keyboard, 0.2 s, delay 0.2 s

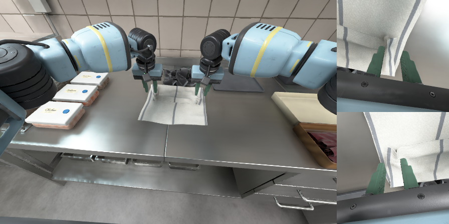R 145 332 444, 0 99 15, -100 -1 9, 28. L -80 334 469, 2 99 15, -99 1 11, 31. Base. Head 3 46. Camera 407, 0 72 70, 100 0 0

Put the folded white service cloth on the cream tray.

R> a3 s1 q4 L> a4 s2 k1 q4
